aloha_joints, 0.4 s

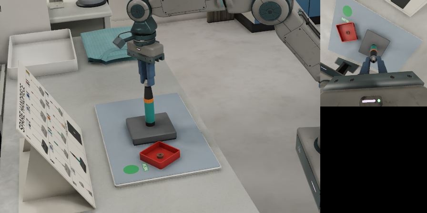R joints -9 33 -25 70 13 80 120, 633 -66 189, -1 0 -100, 71 -71 0, 21. Torso joints 407. Base. Camera 529 1363 852, 4 -88 -47, -100 -2 -5
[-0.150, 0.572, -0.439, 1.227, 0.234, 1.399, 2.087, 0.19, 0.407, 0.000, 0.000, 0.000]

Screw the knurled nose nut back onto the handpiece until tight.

[-0.238, 0.601, -0.597, 1.234, 0.327, 1.409, 2.794, 0.00, 0.407, 0.000, 0.000, 0.000]
